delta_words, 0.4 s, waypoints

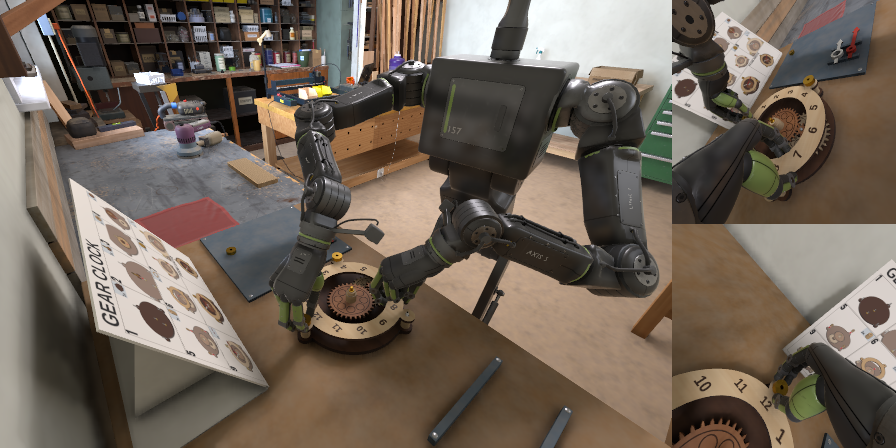R -49 455 384, 1 100 -1, -52 0 -85, 16, tips 14 30 124, 25 60 126, 6 62 124, -10 43 56, -22 42 51. L 127 467 449, -2 100 0, 100 2 -5, 26, tips 15 -27 124, 23 -67 125, 6 -68 125, -10 -43 56, -22 -42 51. Base. Camera 1362, 1 54 84, 100 -2 0

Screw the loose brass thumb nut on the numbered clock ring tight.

R right 0 cw 8 close 15t507526490i497486495m499489495r500500500l501499501 L right 0 tipaway 0 close 15t502484496i499508498m500508497r500500500l500500500
